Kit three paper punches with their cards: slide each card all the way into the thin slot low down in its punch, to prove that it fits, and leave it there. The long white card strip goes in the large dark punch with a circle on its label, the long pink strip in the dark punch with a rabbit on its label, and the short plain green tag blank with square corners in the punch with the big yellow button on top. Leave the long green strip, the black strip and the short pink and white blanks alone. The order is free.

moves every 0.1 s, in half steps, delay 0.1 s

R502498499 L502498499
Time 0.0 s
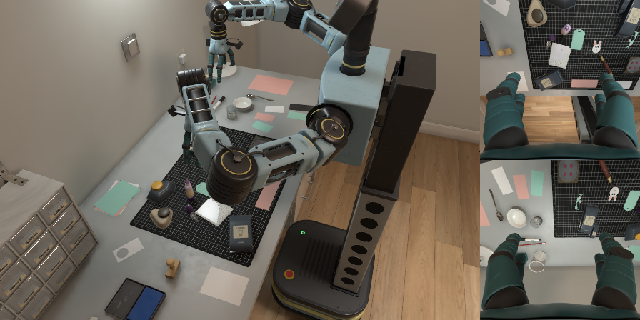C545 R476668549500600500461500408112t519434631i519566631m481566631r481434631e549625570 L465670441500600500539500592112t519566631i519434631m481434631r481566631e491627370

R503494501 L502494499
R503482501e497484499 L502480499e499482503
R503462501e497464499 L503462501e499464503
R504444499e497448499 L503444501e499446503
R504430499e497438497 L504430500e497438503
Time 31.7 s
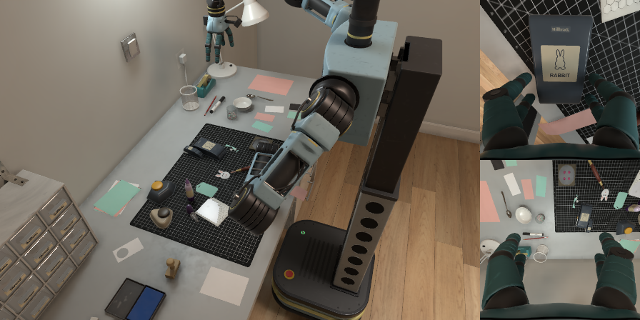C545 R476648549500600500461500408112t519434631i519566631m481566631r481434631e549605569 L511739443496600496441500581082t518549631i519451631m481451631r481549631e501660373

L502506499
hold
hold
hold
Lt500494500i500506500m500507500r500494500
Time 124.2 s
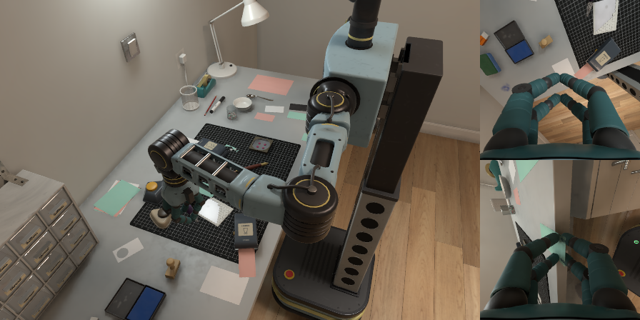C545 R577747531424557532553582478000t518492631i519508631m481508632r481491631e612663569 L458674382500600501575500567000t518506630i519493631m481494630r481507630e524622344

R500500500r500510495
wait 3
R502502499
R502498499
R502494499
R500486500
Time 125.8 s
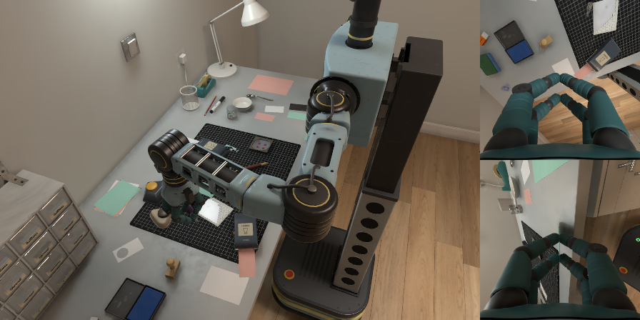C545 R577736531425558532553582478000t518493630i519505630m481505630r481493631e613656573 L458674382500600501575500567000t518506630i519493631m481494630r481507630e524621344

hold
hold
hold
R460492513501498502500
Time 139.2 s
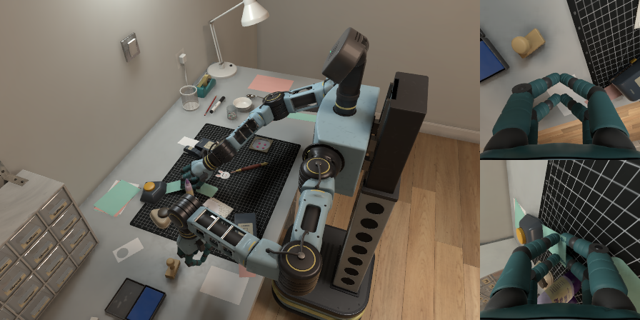C545 R437742470426567495566574509000t518492630i519508631m481507631r481492630e528699530 L458726382500600501575500567000t518506630i519493631m481494630r481507630e524673343

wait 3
R501498504
hold
R499498503
R496498501
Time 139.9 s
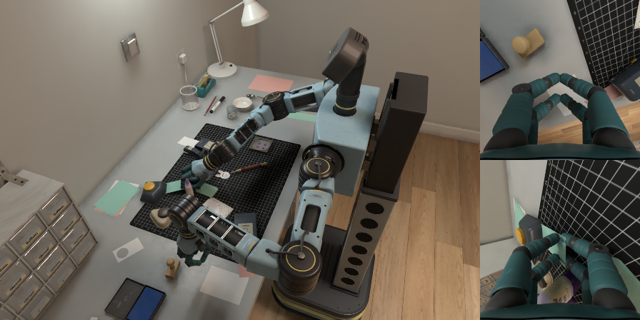C545 R437742470426567495566574509000t518492630i519508631m481507631r481492630e528699530 L458726382500600501575500567000t518506630i519493631m481494630r481507630e524673343

R494498500
hold
hold
hold
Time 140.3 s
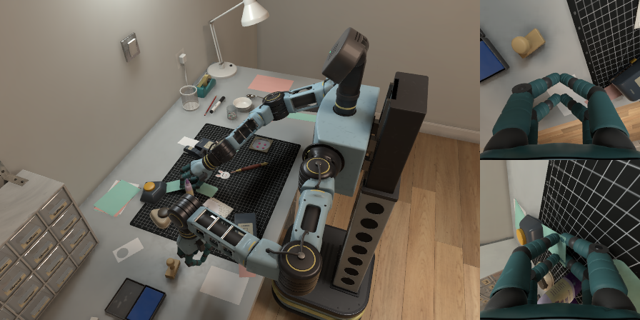C545 R436742470426567495566574509000t518492630i519508631m481507631r481492630e528699530 L458726382500600501575500567000t518506630i519493631m481494630r481507630e524673343

hold
R502500499
R504500499
hold
R502500499
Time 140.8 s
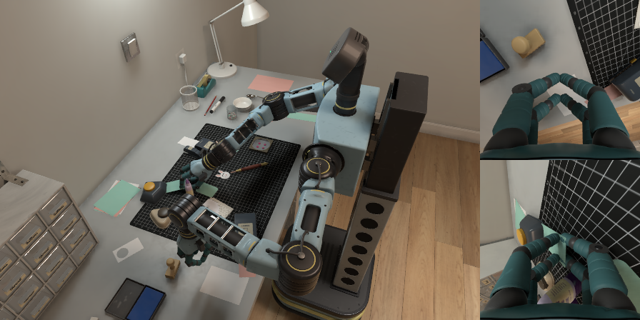C545 R436742470426567495566574509000t518492630i519508631m481507631r481492630e528699530 L458726382500600501575500567000t518506630i519493631m481494630r481507630e524673343

R500498500
R497498499
R496498500
R494498500t500500501m500496498
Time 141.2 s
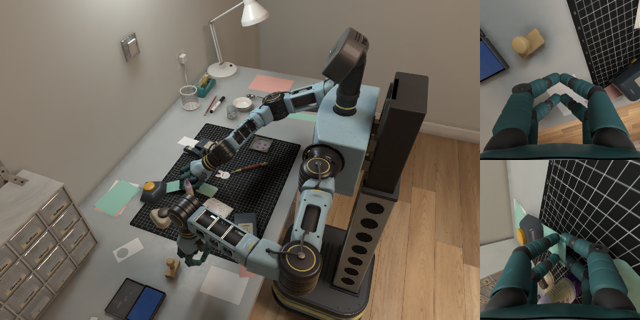C545 R436742470426567495566574509000t518493630i519508631m481507631r481492630e528699529 L458726382500600501575500567000t518506630i519493631m481494630r481507630e524673343

hold
hold
hold
hold
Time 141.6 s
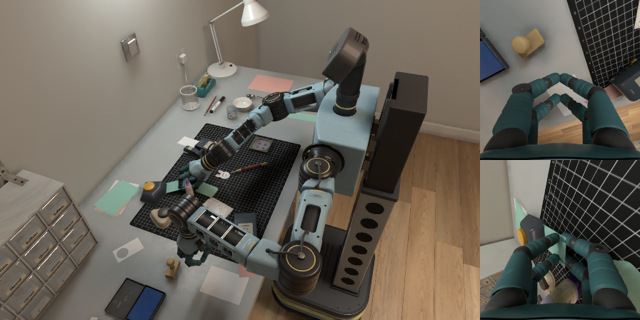C545 R435742470426567495566574509000t518492631i519508631m481507631r481492630e528699529 L458726382500600501575500567000t518506630i519493631m481494630r481507630e524673343

R498500501
hold
R498500501
hold
hold
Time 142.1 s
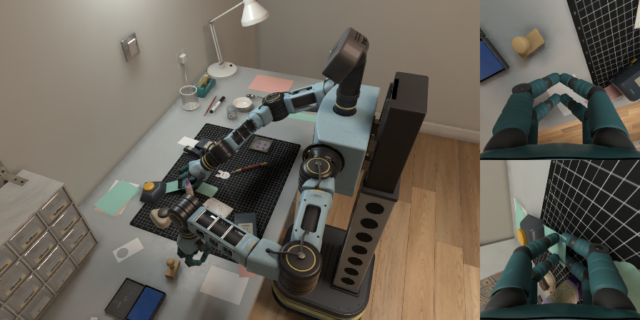C545 R435742470426567495566574509000t518492631i519508631m481507631r481492630e528699528 L458726382500600501575500567000t518506630i519493631m481494630r481507630e524673343

hold
R500496500i500498499m500498499r500501500
R500494500i500499500m500500501r500499500
R502492499t500498500i500502500m500502500r500498500
R504492500t500497500i500503500m500503500r500497500
R512492502t500497500
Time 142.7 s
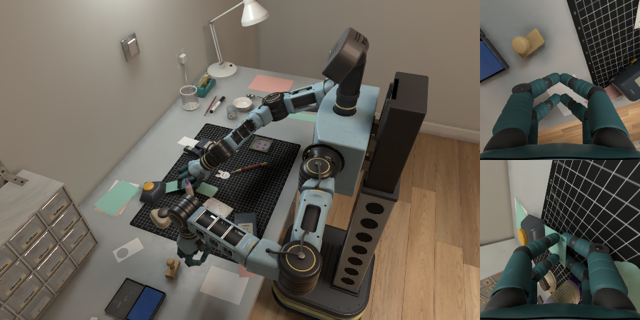C545 R434741470426567495566574509002t518491631i519510631m481508632r481491630e528698528 L458726382500600501575500567000t518506630i519493631m481494630r481507630e524673343

R519492503
R525492503r500501500
R529496504r500501500
R534500504
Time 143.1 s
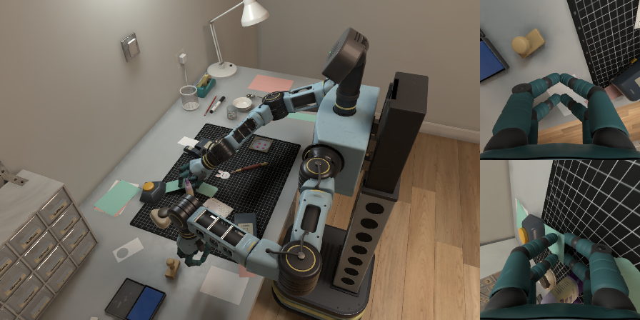C545 R436740470426567495566574509007t518489631i519512631m481510631r481489630e528699530 L458726382500600501575500567000t518506630i519493631m481494630r481507630e524673343

R532506505499500498500i500499500m500501500
R520506503497502488500
R507504502495502476500r500499501
R496502501497502465500
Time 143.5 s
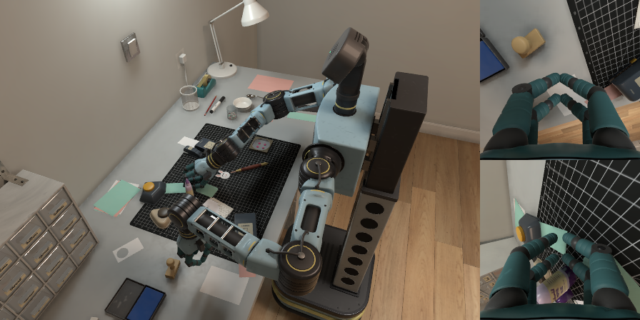C545 R441741470428569495568573508006t518489631i519511631m481511631r481490630e529699532 L458726382500600501575500567000t518506630i519493631m481494630r481507630e524673343

R489500500499502460500
R489500500501500459500i500501500r500499500
R488498498502500461500
R495498498502500471500
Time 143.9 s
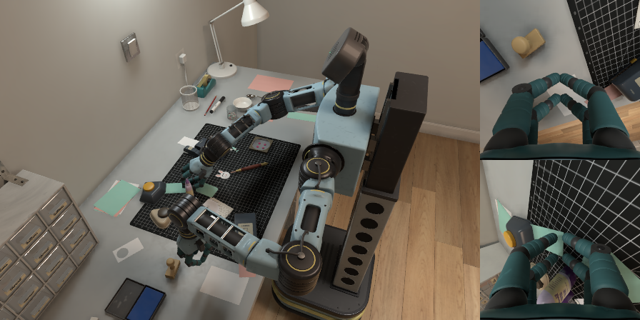C545 R439742470443582496582557507006t518489631i519511631m481511631r481489631e526695525 L458726382500600501575500567000t518506630i519493631m481494630r481507630e524673343

hold
hold
R503498501
hold
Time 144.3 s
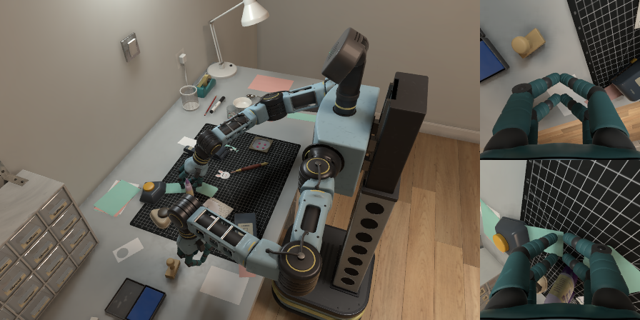C545 R439742470451587496587549508007t518489631i519512631m481511631r481489631e525693521 L458726382500600501575500567000t518506630i519493631m481494630r481507630e524673343

R503500501500500500500
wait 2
R503500501
hold
R503502501
R503504501
R503504501
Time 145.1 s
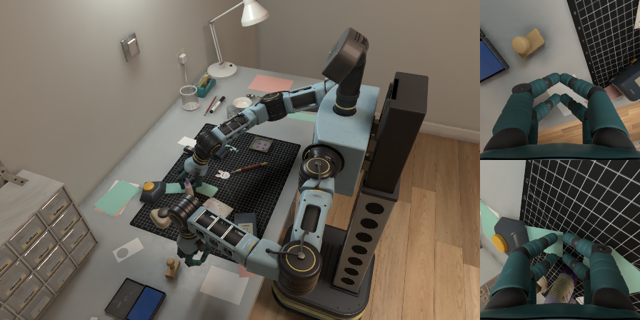C545 R439742470452587496587548508007t518489631i519512631m481511631r481489631e525693520 L458726382500600501575500567000t518506630i519493631m481494630r481507630e524673343

R501504502
R496504500m500501500
R490502497500498500500
R486502497
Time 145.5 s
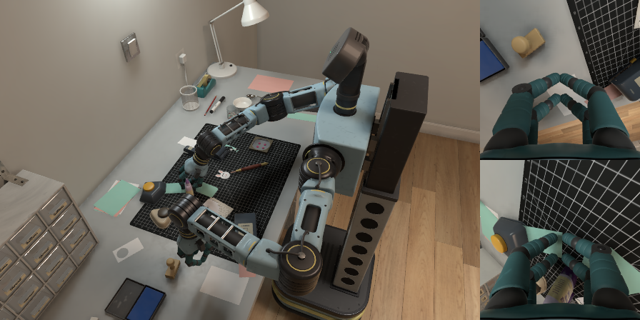C545 R438743470452588496587548508006t518489631i519511630m481510631r481489631e525693520 L458726382500600501575500567000t518506630i519493631m481494630r481507630e524673343

R486502497m500502501
R487502499m500503501
R487502499i500502501
R485502500
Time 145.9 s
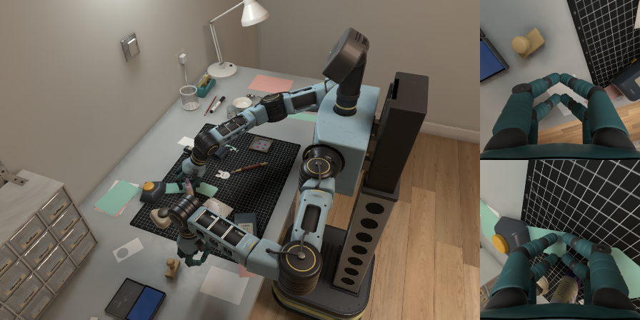C545 R436743469452588496587548508005t518489631i519510630m481510630r481489631e525692516 L458726382500600501575500567000t518506630i519493631m481494630r481507630e524673343

R485502500m500504501
R485502500499500503500i500503502
R485502500m500504502
R487502501500500504500
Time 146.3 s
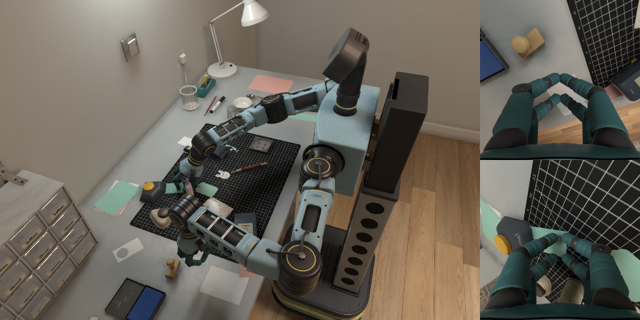C545 R434743469452588495587548508005t518489631i519510631m481511630r481489631e525691513 L458726382500600501575500567000t518506630i519493631m481494630r481507630e524673343

R487502501
R489502500500500504500i500503502
R490502502
R492502501i500504501
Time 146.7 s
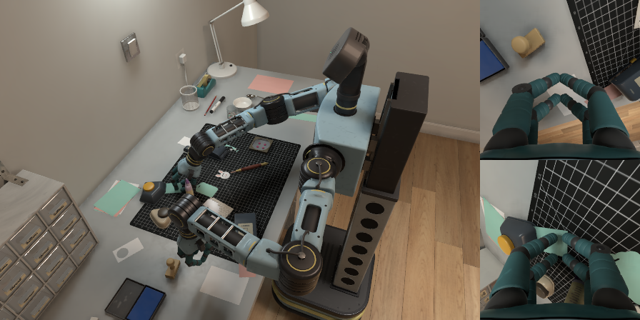C545 R432742469451587495587549508006t518489631i519511631m481511631r481489631e525690512 L458726382500600501575500567000t518506630i519493631m481494630r481507630e524673343

Re497490488
R496502500m500503501
hold
hold
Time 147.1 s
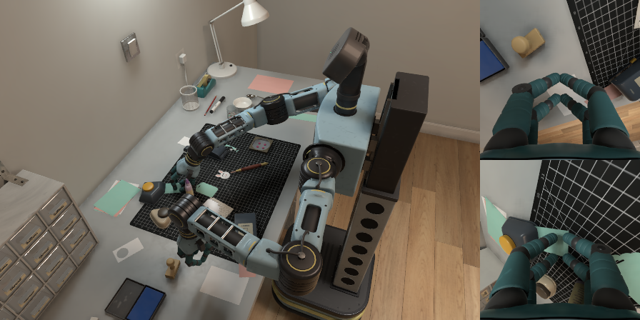C545 R431742469450587495586550508007t518489631i519512631m481512631r481489631e524689510 L458726382500600501575500567000t518506630i519493631m481494630r481507630e524673344

hold
Ri500502501m500502501
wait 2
R501498502m500501501
hold
R507496502i500501501
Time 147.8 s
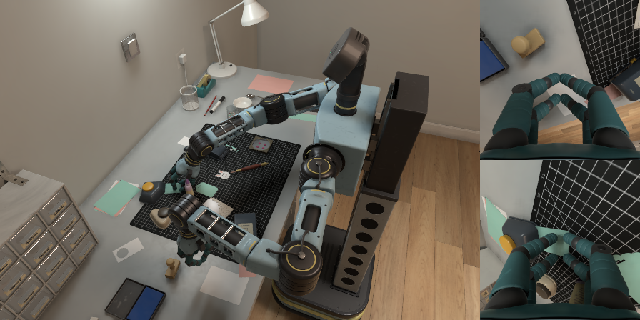C545 R431742469450587495586550508007t518489631i519512631m481513631r481489631e524689510 L458726382500600501575500567000t518506630i519493631m481494630r481507630e524673343

R517494504
R524486508
R534470515i500500499m500499500
R541444527i500499499
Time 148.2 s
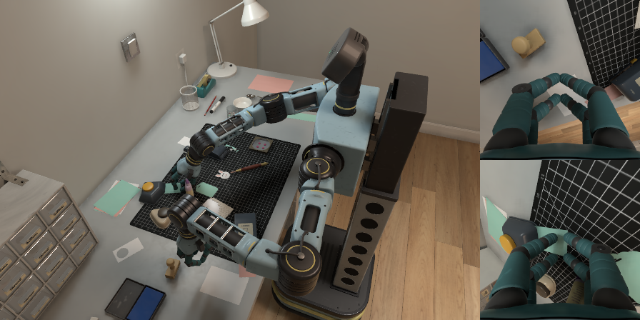C545 R433741469450586495586550508008t518489631i519513632m481513632r481489631e524689516 L458726382500600501575500567000t518506630i519493631m481494630r481507630e524673343

R548418541i500498499m500498499
R552396557m500499499
R557384568
R560384577
